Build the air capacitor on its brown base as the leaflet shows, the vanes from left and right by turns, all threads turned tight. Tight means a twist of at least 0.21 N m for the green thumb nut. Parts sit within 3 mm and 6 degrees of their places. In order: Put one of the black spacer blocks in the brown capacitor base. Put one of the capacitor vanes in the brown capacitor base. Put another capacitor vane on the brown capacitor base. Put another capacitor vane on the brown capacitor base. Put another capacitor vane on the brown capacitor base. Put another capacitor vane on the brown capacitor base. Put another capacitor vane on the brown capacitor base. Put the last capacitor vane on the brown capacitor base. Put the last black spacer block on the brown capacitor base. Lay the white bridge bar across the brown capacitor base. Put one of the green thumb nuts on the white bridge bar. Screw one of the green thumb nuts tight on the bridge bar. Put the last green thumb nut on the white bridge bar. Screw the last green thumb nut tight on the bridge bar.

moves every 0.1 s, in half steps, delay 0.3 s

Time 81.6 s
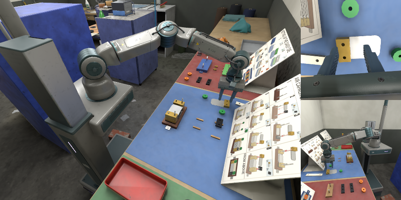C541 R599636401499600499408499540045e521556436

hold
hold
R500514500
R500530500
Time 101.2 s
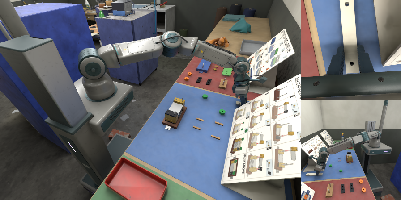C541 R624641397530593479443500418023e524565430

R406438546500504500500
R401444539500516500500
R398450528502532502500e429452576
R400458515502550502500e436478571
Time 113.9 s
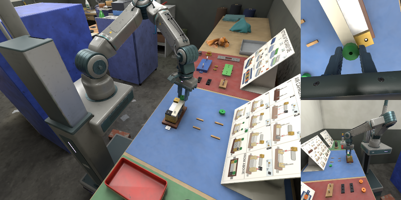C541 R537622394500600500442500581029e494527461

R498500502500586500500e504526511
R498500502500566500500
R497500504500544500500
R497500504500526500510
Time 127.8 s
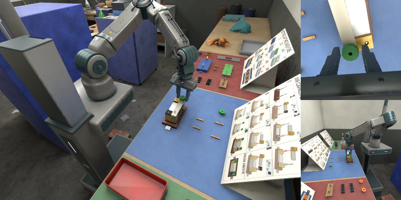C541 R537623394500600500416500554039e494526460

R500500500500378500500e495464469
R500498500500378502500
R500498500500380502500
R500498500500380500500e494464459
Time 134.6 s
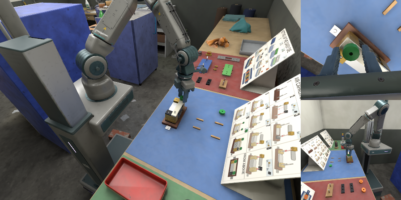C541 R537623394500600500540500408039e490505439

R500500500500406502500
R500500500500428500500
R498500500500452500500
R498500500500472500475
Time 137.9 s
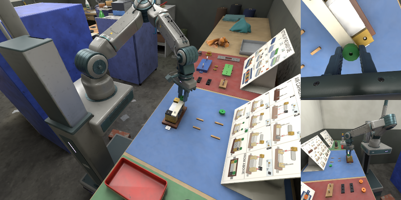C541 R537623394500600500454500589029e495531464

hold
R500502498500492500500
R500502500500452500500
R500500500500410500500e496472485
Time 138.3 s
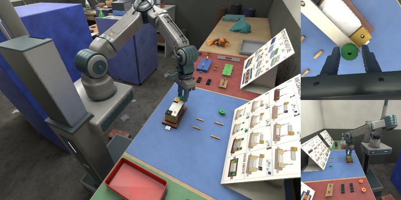C541 R537623394500600500462500592039e494533465

R498498500500388500500
R500500500500384500500e495464479
R500500500498384500500
R500500498498384500500e496466475
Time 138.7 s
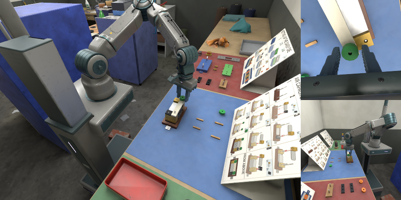C541 R537623394500600500426500567039e494529463

R498498500500384500500
R500500500500384502500e495464469
R500500500498382502500
R500500500498382500500e495466467
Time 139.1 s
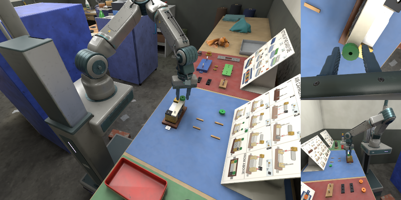C541 R537623394500600500401500487039e493522458

R500498500500384500500
R498500498500384500500
R500500500500384500500e494468459
R500498500500384502500
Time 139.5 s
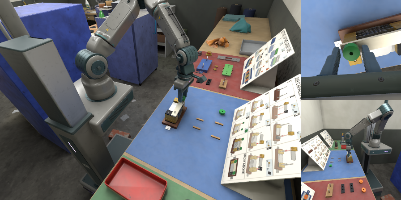C541 R537623394500600500445500416039e492514450

R500500502498384502500
R500500498498384500500e493470456
R498500498500384500500
R500500500500388500500
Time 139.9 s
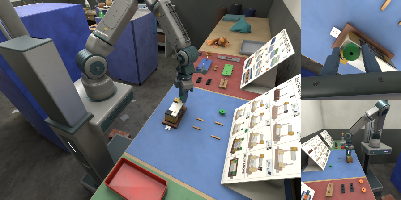C541 R537623394500600500528500404039e491506441

R500498500500406500500e495482465
R500498500500428500500
R500500502500452500500
R500500500500472500475
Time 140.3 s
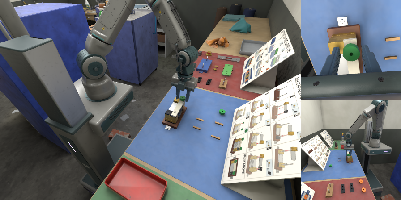C541 R537623394500600500590500456039e489500431

R500500500500488500500
hold
hold
hold
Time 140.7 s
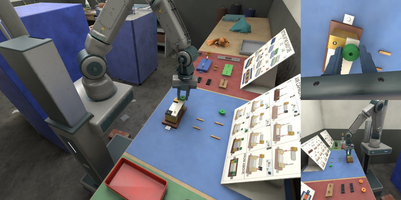C541 R537623394500600500599500486029e489498427

hold
R498500500500544500500
R498500500500590500500e504518539
R498500500500608500500
R498500500500610500500
R498500500500610500500e507528548
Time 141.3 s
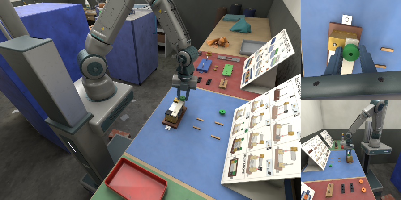C541 R537623394500600500594500466029e489499428

R498500502502610500500
R498500502502610500500
R498500502502610500500e507534546
R498500502502610500500
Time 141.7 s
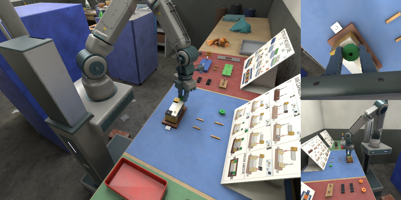C541 R537623394500600500541500409029e490504438

R498500502500610500500
R498500502500610500500e506536539
R498500502502610500500
R500500502502610500500e507538535
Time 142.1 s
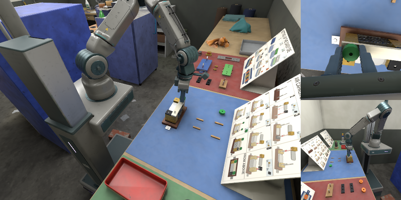C541 R537623394500600500463500407029e492510447

R500500502500610498500
R500500502500610498500
R500500502502606498500e504534527
R500500502502584498500
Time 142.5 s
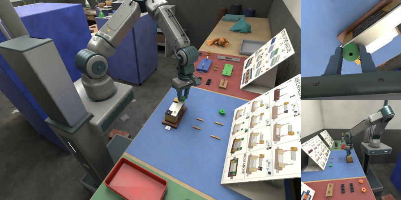C541 R537623394500600500407500463029e493518454

R500500502500558498500
R500500502500544500500
R500500502500542500500
R500500502500542498500e500514512
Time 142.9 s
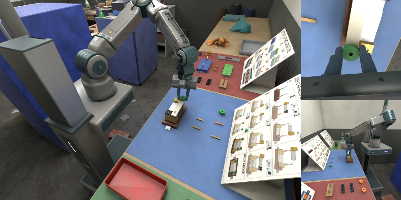C541 R537623394500600500404500529029e494525460

R500500502500540498500
R500500502500532500500
R500500502500522500500
R500500502500516500500
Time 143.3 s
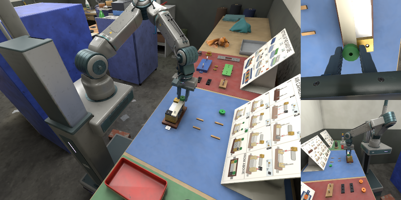C541 R537623394500600500417500556029e494528461

R500500502500514500500
R500500502500514500500
R498500502500516500500
R498500502502516498500
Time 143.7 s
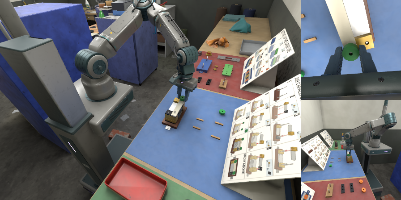C541 R537623394500600499426500568029e494529462

R498500500502516500500
R496500499500514500500
R498498502500514500500e499510508
R498500502500514500500
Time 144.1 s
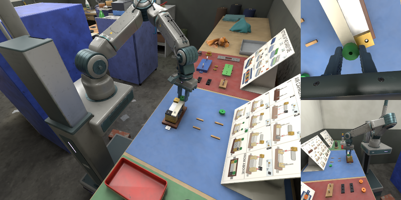C541 R537623394501600500434500575029e494529463

R498500502500516500500
R496500501500526500500
R496500501500536500500
R496500501500540502500
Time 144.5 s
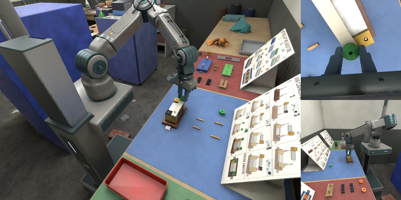C541 R537623394500600500442500581029e494531464

R498500502502542502500
R498500502502542500500e503516507
R498500502502542500500
R500500500500498500500
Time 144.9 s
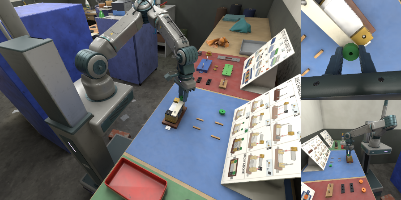C541 R537623394500600499464501593027e494533464

hold
hold
hold
hold
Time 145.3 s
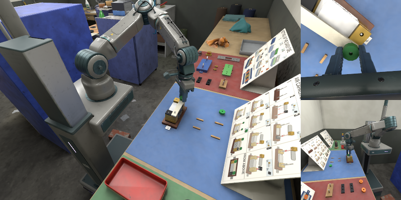C541 R537623394500600500475500597027e495534465

R500500502500498500515
hold
hold
hold
hold
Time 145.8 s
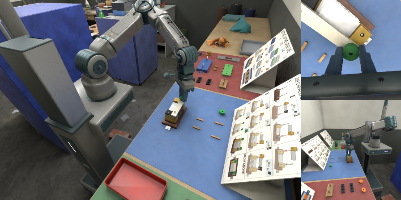C541 R537623394500600500474500597041e495534465

hold
R504476499
R515456496500496500500
R550466492500476500500
R587492485500452500503e540510462
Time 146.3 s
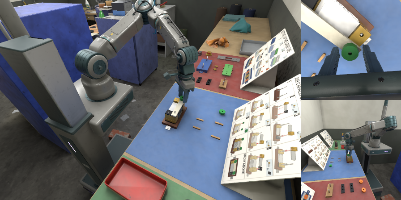C541 R537623394500600500474500596042e495534465

R608520481500436502500e558528451
R610540481500428500500e564536443
R608548481500424500500e562542439
R608552481500424500500e559548436
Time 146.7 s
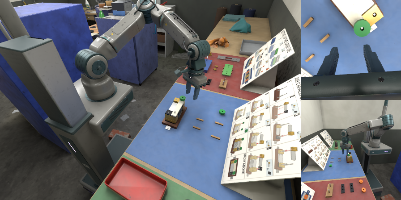C541 R550618392500600500451500587045e498532460

R608550483500428498500e555552434
R602548484500436498500
R581538487500458498500
R558526491500480498500
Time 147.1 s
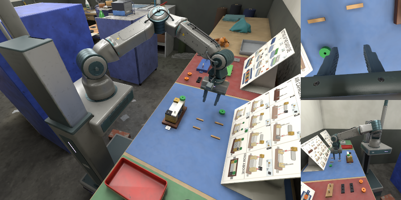C541 R573628388499600500413499549045e511541447

R529514496
hold
hold
R500498500
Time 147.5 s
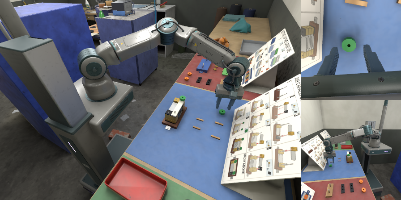C541 R589635385500600500403500525045e520551435

R500502500
R500516500
R498532500
R500536500
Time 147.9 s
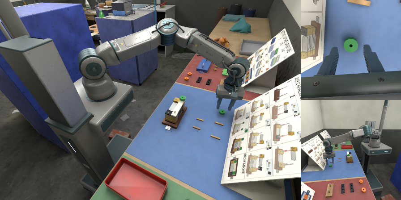C541 R589636385500600500403500525045e520552434

R500530500
R500518500
hold
hold
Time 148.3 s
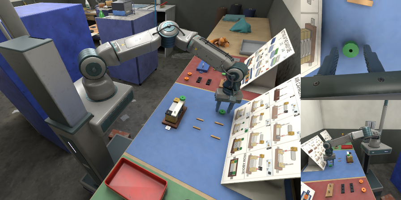C541 R589642385500600500403500525045e521554434

R498498500500500500470
hold
R500500500
hold
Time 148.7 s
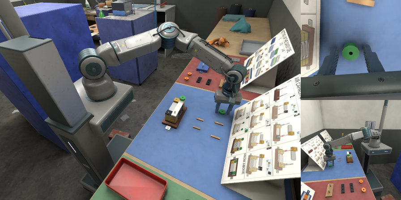C541 R589643385500600500403500525045e521555433

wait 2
R498478500e497492506
R490456498500498500500e492478511
R459444491500482500500
R426446484500464500500
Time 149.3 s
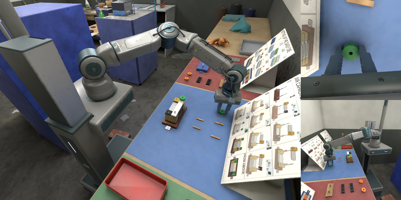C541 R589643385500600500403500525029e521555434

R404448479500446500500
R396452477500432502500
R394454477500424502500e457418513
R394456477498422502500
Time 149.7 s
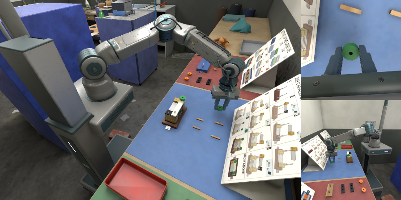C541 R581633383501600500401501512029e517546438

R392458477498422502500
R392460477498424502500
R393466475500426502500
R394474477500432502500e449428476
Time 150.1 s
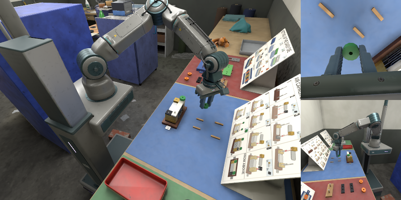C541 R559623379501600500408501460029e508527441

R410488482500454502500
R429500487498476502500
R451508488498490502500
R467510491
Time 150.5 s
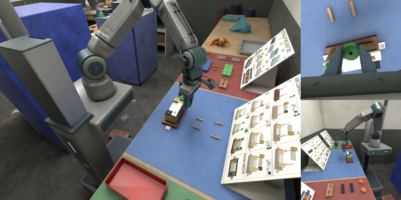C541 R537616374501600501441501419029e497509436

R483506495
hold
hold
hold
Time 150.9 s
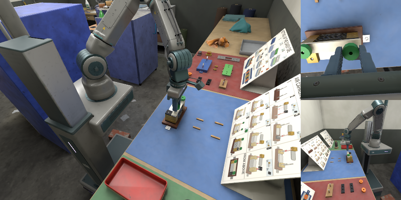C541 R525617372501600500451500413029e493504433

R500502500
R500506500
R500510500
R500512498
R498512498
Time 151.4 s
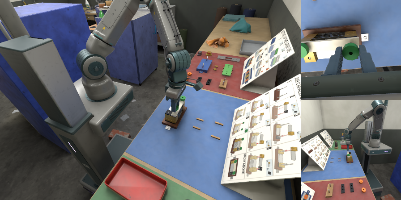C541 R524617372500600500451500413029e493504433

R498512500
R500510500
R500512500
R500512500
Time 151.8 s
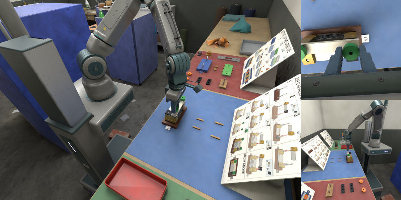C541 R524620371500600500451500413029e494505432

hold
hold
R500502500500548500500e511522522
R500502500500598500500
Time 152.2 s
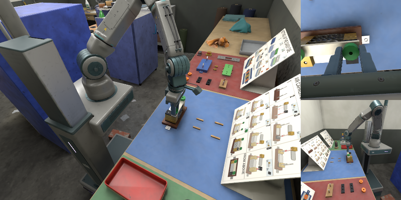C541 R524622371500600500451500413029e495506432

R500502500500618500500
R500502500500618500500e520544538
R500502500500618500500
R500502500500618500500e517544533
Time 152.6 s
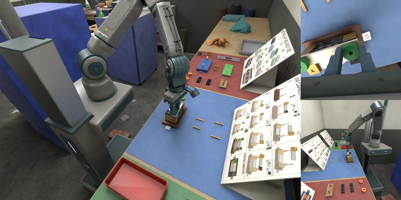C541 R524622371500600500424500435029e497509436

R500502500502620498500
R500502500500620498500e514544527
R500502500500620500500
R498502500500618500500e514544525
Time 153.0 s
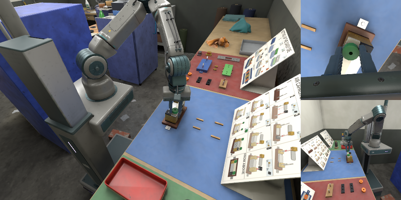C541 R524622371500600500401500515029e501518443

R498502500500618500500
R498502500500620500500e511540520
R498502500500620500500
R498502502500614500500e508536515
